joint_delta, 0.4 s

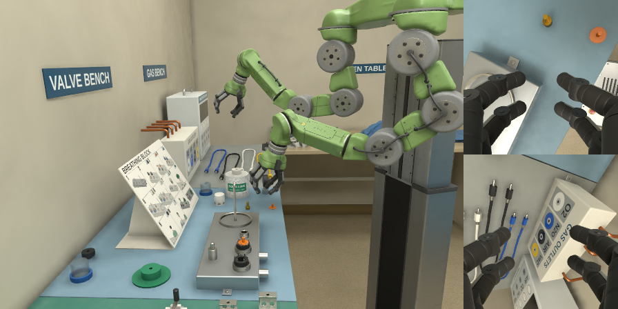R joints 45 -15 85 66 50 -134 2, 425 -544 1199, 35 -34 -87, 94 10 33, 61, tips 19 -39 146, 18 38 147, -18 38 147, -18 -39 147. L joints -45 -30 69 66 33 -103 82, 388 -120 976, 23 -26 -94, -97 -11 -21, 32, tips 18 24 146, 18 -24 146, -18 -24 147, -18 24 147. Torso joints 831. Base. Camera 749 1019 1407, -21 -95 -25, -97 22 -3

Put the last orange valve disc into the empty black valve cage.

R501502499498500500499501t500500500i500500500m500500500r500500500 L460531425474550659462499t500500500i500500500m500500500r500500500 B500500500
